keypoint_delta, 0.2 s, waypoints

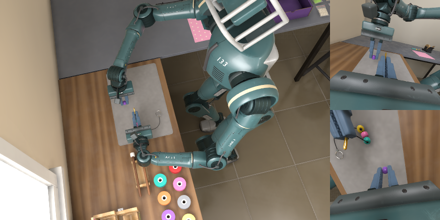R -247 1386 670, 2 99 -14, -98 -1 -22, 15. L -187 1345 587, -21 3 98, 98 1 21, 3. Base. Camera 1444, -4 91 41, 100 4 0

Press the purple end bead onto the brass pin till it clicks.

R504483520495490458524490465 L500500500496499499505499501 B500500500
